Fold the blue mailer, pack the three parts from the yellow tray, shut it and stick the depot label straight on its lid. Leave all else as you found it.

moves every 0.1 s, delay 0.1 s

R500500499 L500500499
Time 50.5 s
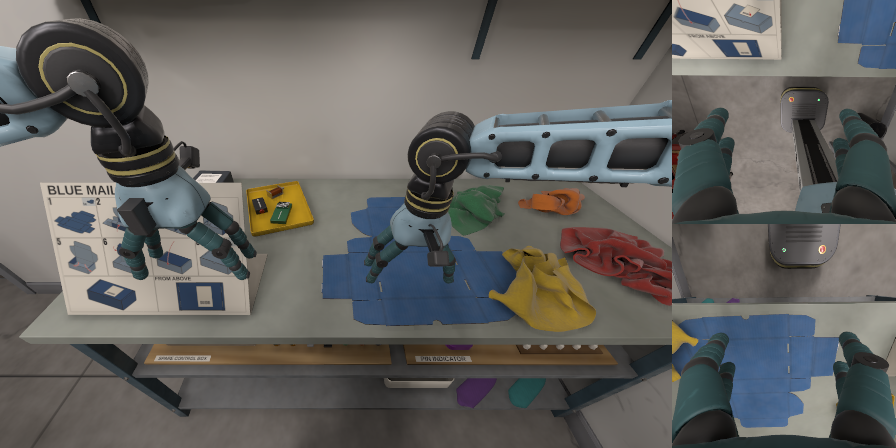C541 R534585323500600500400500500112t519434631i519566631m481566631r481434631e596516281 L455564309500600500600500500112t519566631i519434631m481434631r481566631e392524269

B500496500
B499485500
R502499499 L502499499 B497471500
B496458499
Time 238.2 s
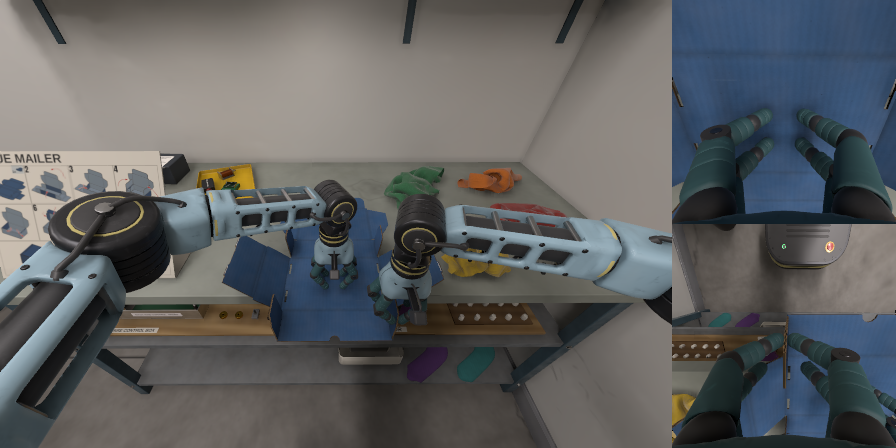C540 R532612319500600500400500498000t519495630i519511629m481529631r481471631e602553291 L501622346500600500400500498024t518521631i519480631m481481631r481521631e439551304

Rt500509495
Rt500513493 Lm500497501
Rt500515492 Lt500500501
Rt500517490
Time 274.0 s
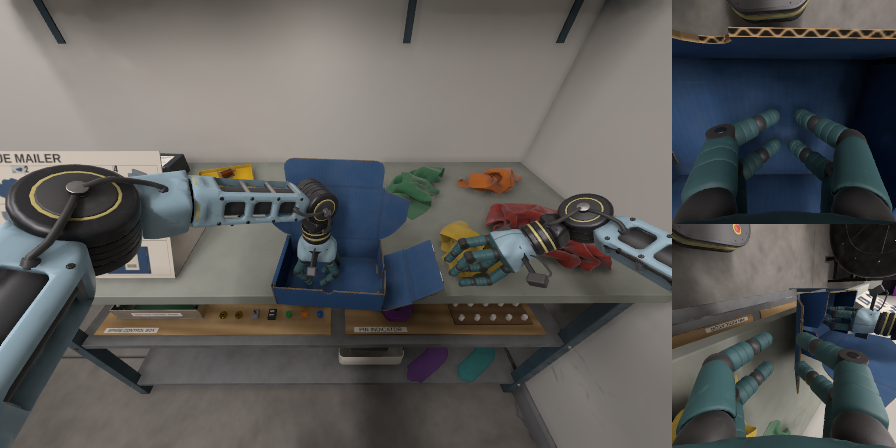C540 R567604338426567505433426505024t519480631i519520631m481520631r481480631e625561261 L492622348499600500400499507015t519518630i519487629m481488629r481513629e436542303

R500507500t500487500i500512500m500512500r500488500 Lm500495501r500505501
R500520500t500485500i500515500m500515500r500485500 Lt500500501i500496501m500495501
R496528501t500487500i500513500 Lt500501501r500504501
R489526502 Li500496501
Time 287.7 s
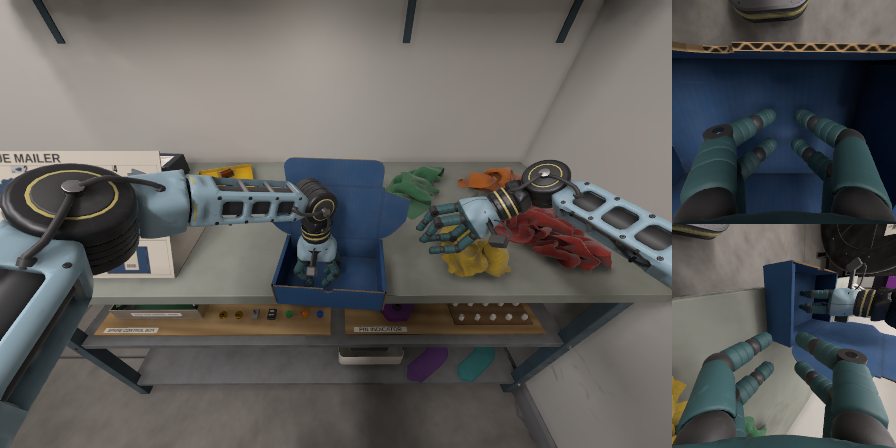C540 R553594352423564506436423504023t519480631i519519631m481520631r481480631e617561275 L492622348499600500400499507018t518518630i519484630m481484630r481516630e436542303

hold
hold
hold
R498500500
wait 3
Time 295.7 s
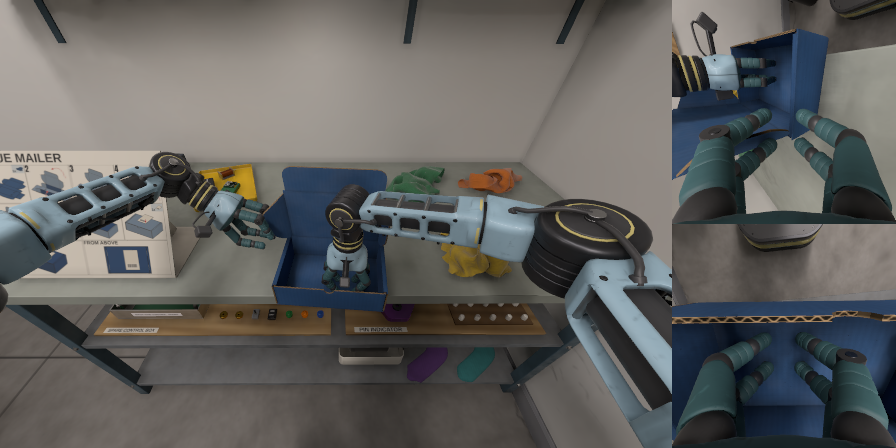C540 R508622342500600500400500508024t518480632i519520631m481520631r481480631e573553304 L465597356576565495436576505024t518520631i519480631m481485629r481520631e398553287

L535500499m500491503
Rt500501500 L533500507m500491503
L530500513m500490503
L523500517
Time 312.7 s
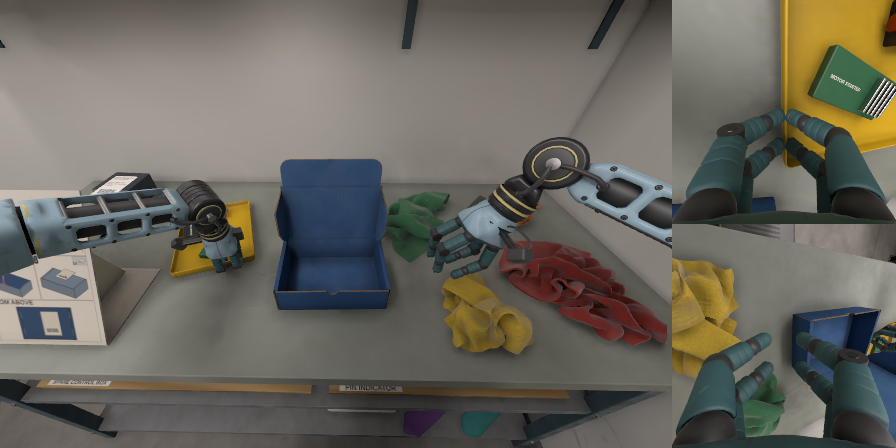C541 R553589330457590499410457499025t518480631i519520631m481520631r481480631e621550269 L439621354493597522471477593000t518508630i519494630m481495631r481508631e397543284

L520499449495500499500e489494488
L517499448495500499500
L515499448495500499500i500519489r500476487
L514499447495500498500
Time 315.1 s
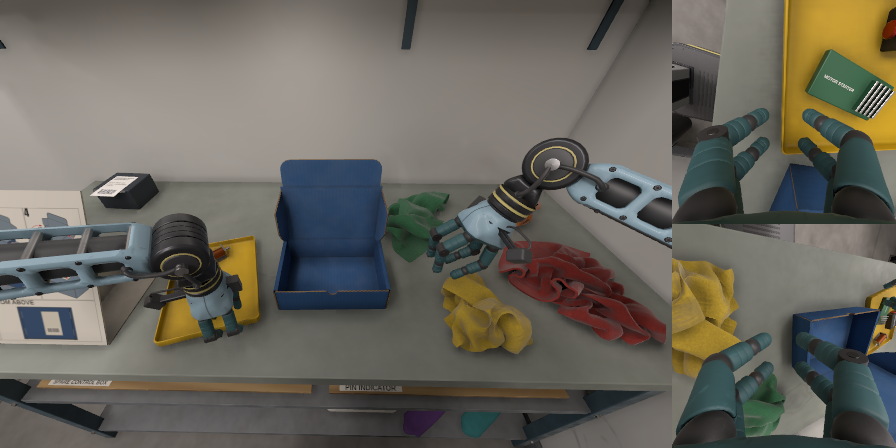C541 R553589330457590499410457499025t518480631i519520631m481520631r481480631e621550269 L449611316497600508467491594049t518534632i519469632m481468632r481532631e387539272

L491460507499467498500
L488461510498462498500e501487496
L486461512498460498500i500499500e502485496
L483458515498459498500
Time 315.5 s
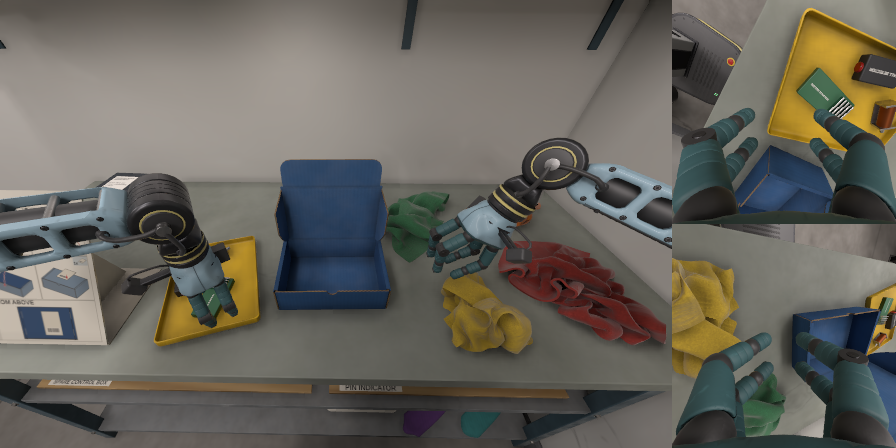C541 R553589330457590499410457499025t518480631i519520631m481520631r481480631e621550269 L446598319497600506435494576061t518539631i519462631m481462631r481538631e387536270

L481456516498459498500
L478454519498459497500
L475452521498460498500
L476455521499464498500
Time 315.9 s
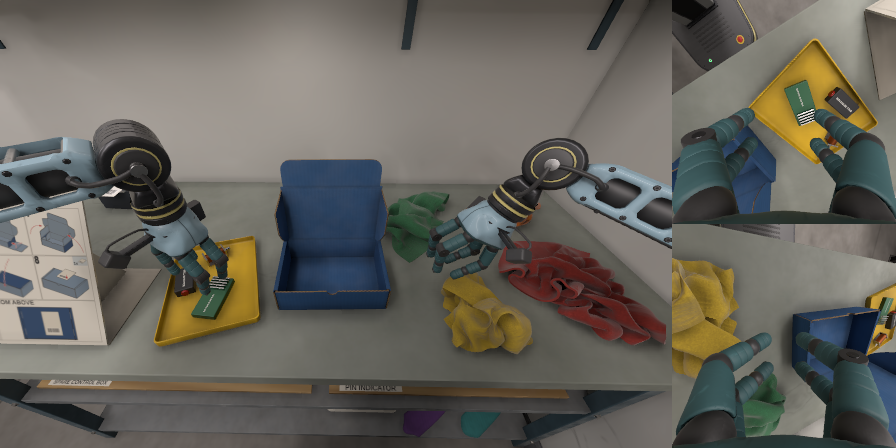C541 R553589330457590499410457499025t518480631i519520631m481520631r481480631e621551269 L439583325498600502408498538061t518539631i519462631m481462631r481538631e388532269

L479461518499469499500
L483470514499477499500
L487478510500484500500
L492486506500490500500
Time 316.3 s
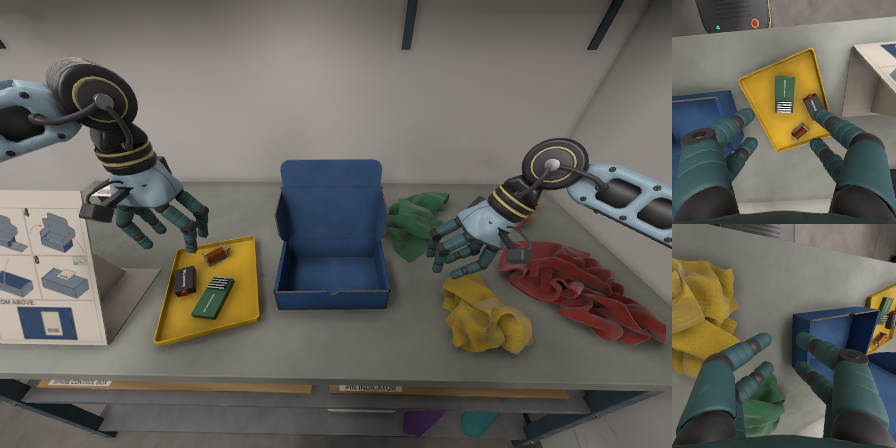C541 R553589330457590499410457499025t518480631i519520631m481520631r481480631e621551269 L433571331500600500400500504061t518539631i519462631m481462631r481538631e389529269

hold
hold
hold
hold
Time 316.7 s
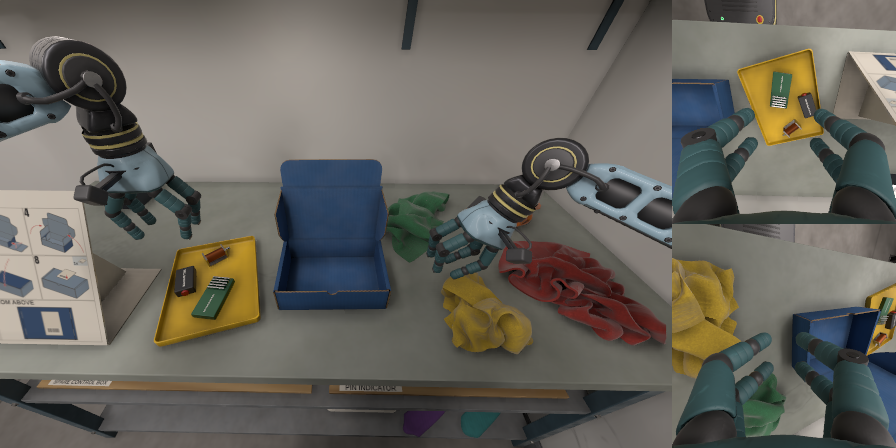C541 R553589330457590499410457499025t518480631i519520631m481520631r481480631e621551269 L431568332500600500400500498061t518539631i519462631m481462631r481538631e390528270

hold
hold
L500500499
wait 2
L496515515500507500500t500495500i500505500m500505500r500495500
L492530531500515500500
L488543543500521500500t500495500i500505500r500495500e514509525
L488547546500525500500t500495500i500505500m500505500r500495500
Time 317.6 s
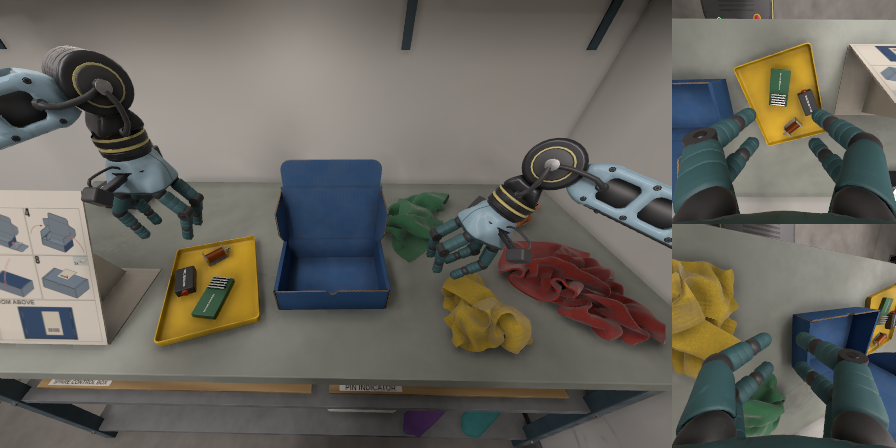C540 R553589330457590499410457499025t518480631i519520631m481520631r481480631e621551270 L430574339500600499400500508054t518535631i519465631m481465631r481535631e392530274

L488549545501528500500t500493499i500510499m500510499r500490499
L489550542501530500500t500498500i500503500m500503500r500497500
L489552538501534500500t500491498i500513497m500513497r500487497
L491551534501536500500t500502500i500498500m500498500r500502500
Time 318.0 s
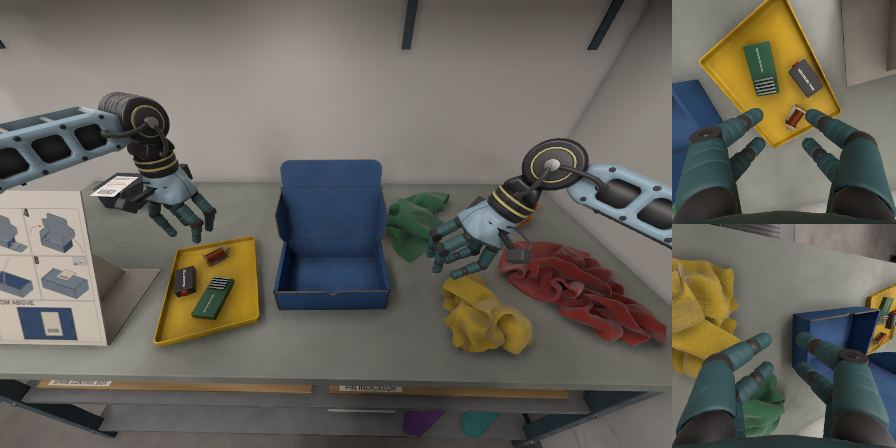C541 R553589330457590499410457499025t518480631i519520631m481520631r481480631e621550269 L426590353500600499408501538042t518529631i519471631m481471631r481528631e398536284

L493544525502533500500
L496534515502528500500t500505501
L498522507502521501500r500504501
L499514502501515501500
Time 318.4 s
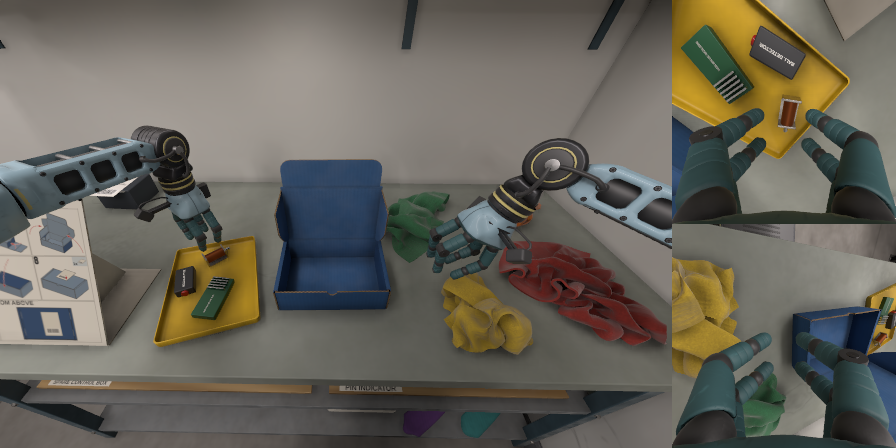C541 R553590330457590499410457499025t518480631i519520631m481520631r481480631e621550269 L424604361501600499427501569044t518531631i519471631m481470631r481529630e402542288

L499507500501509500500
L500503500
hold
L500500499
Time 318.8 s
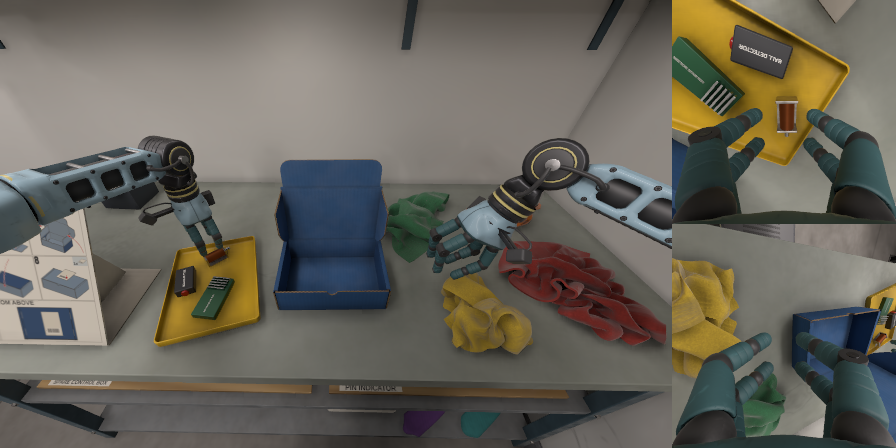C541 R553589330457590499410457499025t518480631i519520631m481520631r481480631e621550269 L424607362500600500435500576045t518531631i519470631m481470631r481531631e402543289

hold
hold
L498511500500499500500
L496522501
L497530501
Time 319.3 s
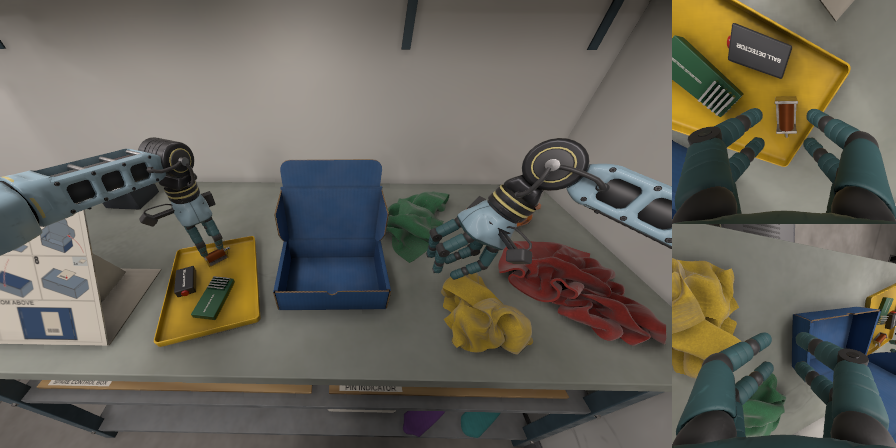C541 R553589330457590499410457499025t518480631i519520631m481520631r481480631e621550269 L423610362500600500434500575045t518531631i519470631m481470631r481531631e402544289

L498530500
L499526499
L500520498
hold
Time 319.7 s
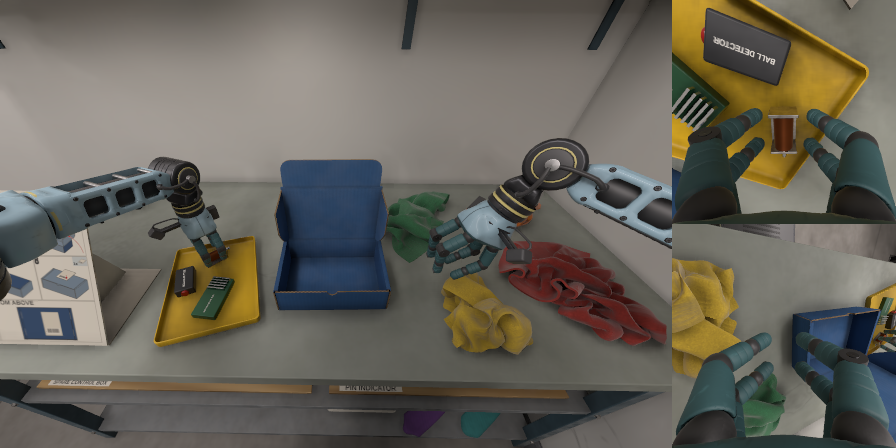C541 R553589330457590499410457499025t518480631i519520631m481520631r481480631e621550269 L422619363500600500434500575045t518531631i519470631m481470631r481531631e403548290

L500505499
L500501499
hold
hold
Lt500495500i500505500m500505500r500495500
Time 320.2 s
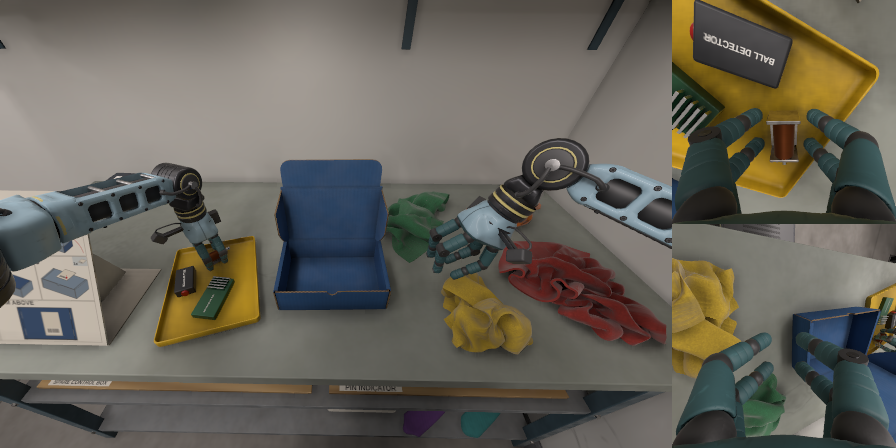C541 R553589330457590499410457499025t518480631i519520631m481520631r481480631e621550269 L422621363500600500434500575045t518531631i519470631m481470631r481531631e403549290

hold
Lt500495500r500495500
Lt500495500i500504500m500505500r500495500
Lt500495500i500504500m500505500r500495500
Lt500495500i500504500r500495500
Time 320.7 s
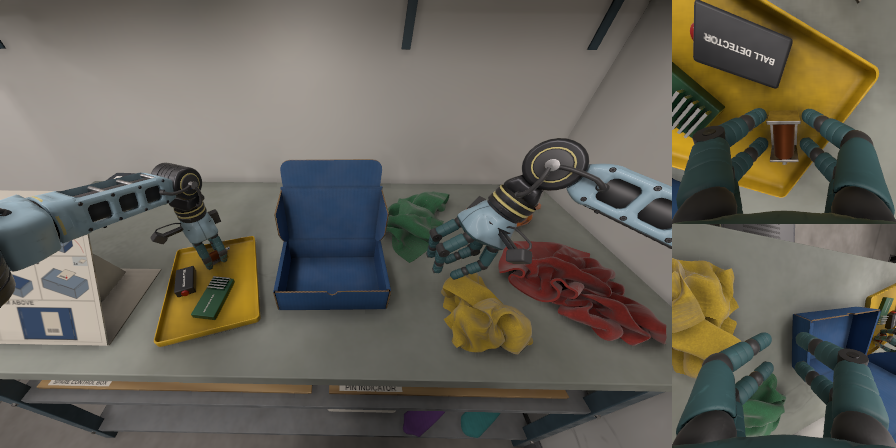C541 R553589330457590499410457499025t518480631i519520631m481520631r481480631e621550269 L422621363500600500434500575033t518524631i519475631m481475631r481525631e403549290

Lt500495500i500504500m500505500r500495500
Lt500501500i500499500m500505500r500495500
Lt500501500r500495500
Lm500505500r500495500
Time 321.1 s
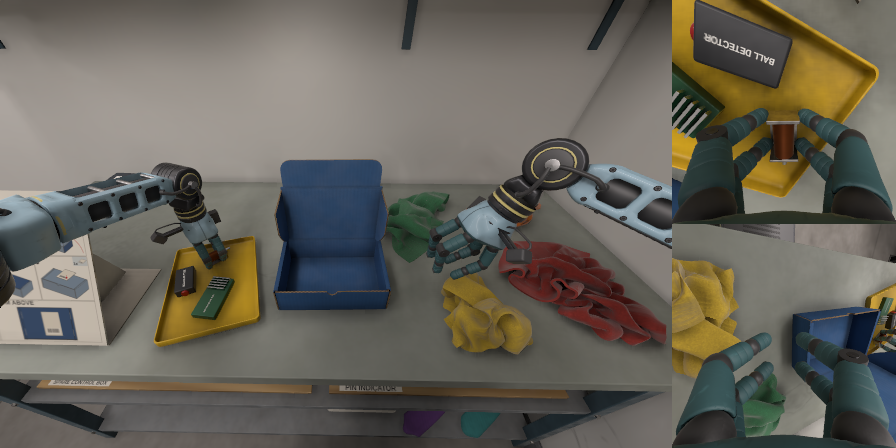C541 R553589330457590499410457499025t518480631i519520631m481520631r481480631e621550269 L422621363500600500434500575031t518523631i519476631m481481631r481519631e403548290

Lt500499500i500501500m500501500r500499500
Lt500493498i500511498m500509497r500490497
Lt500487495i500520493m500518492r500482492
Lt500483494i500525491m500524489r500476489
L500498499t500485494r500477489
L500492499
